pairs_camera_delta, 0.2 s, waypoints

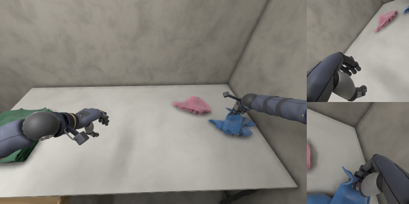R 486 57 795, 3 67 74, 56 -62 54, 0, tips 14 34 125, 21 51 126, 2 48 126, -13 47 122, -27 49 110. L -216 109 543, 6 62 79, -42 73 -54, 39, tips 15 -20 124, 21 -74 125, 4 -74 125, -13 -75 122, -28 -78 109. Base. Head 0 45. Camera 1494, 0 -71 -71

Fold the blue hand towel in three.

R: position x=-7 y=-19 z=-32 rotation rx=+0.5 ry=-0.9 rz=-1.2 thumb thumb_x=+5 thumb_y=+35 thumb_z=-16 index index_x=-2 index_y=-19 index_z=-9 middle middle_x=+3 middle_y=-9 middle_z=-5 ring ring_x=+0 ring_y=-1 ring_z=+0 little little_x=-1 little_y=+1 little_z=+0 | L: position x=+0 y=+0 z=+0 grip=+1 thumb thumb_x=+0 thumb_y=+0 thumb_z=+0 index index_x=+0 index_y=+0 index_z=+0 middle middle_x=+0 middle_y=+0 middle_z=+0 ring ring_x=+0 ring_y=-1 ring_z=+0 little little_x=+0 little_y=+0 little_z=+0 | base forward=+0 left=+0 turn_left=+0.0
